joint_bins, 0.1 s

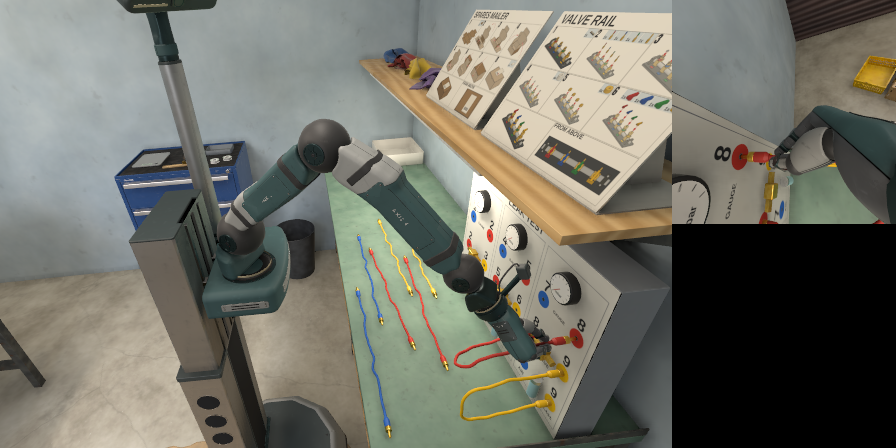R joints 28 40 96 2 99, 687 -293 296, 82 24 -52, -9 -84 -53, 0, tips 16 37 126, 16 54 126, 7 45 62. Torso joints 780. Base. Camera 264 -769 909, 3 86 -52, 100 -7 -6

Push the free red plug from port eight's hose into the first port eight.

128 129 126 129 127 0 128 128 128 128 128 128 128 128 128 128 128 128 128
